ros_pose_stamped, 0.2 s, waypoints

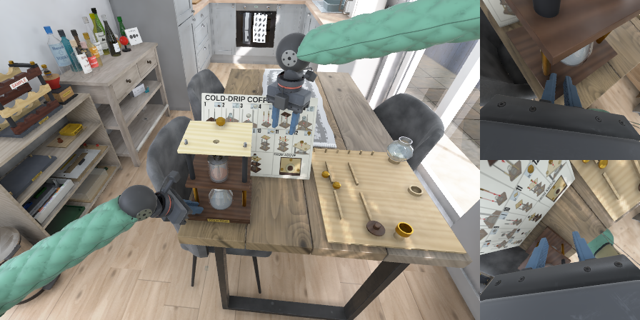R 728 -194 263, 0 0 -100, -69 -72 0, 48. L 623 85 43, 41 -59 -70, -82 -57 0, 16. Base. Camera 145 -8 653, 75 -7 -66, -9 -100 0
right_pose: {position: {x: 0.7276, y: -0.1945, z: 0.2631}, orientation: {x: -0.927, y: 0.375, z: 0.000, w: 0.001}}
right_gripper: {position: 0.0480}
left_pose: {position: {x: 0.6230, y: 0.0846, z: 0.0435}, orientation: {x: 0.818, y: -0.425, z: 0.345, w: 0.179}}
left_gripper: {position: 0.0159}
base: {forward: 0.0000, left: 0.0000, turn_left: 0.000}

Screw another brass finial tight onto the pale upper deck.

right_pose: {position: {x: 0.7179, y: -0.2752, z: 0.1956}, orientation: {x: -0.970, y: 0.245, z: 0.000, w: -0.001}}
left_pose: {position: {x: 0.6227, y: 0.0842, z: 0.0372}, orientation: {x: 0.820, y: -0.426, z: 0.339, w: 0.176}}
base: {forward: 0.0000, left: 0.0008, turn_left: 0.000}
